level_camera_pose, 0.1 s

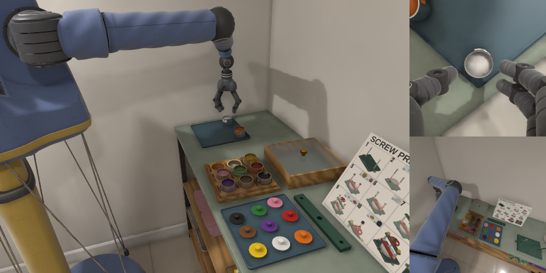R 88 648 1513, 0 100 0, -86 0 51, 57, tips 0 -41 177, 15 39 178, -15 39 178. Camera 749, -3 47 88, 100 6 0
R522662628500600500414500551057t500500500i500500500m500500500

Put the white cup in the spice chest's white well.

R522664628500600500414500551057m500499500
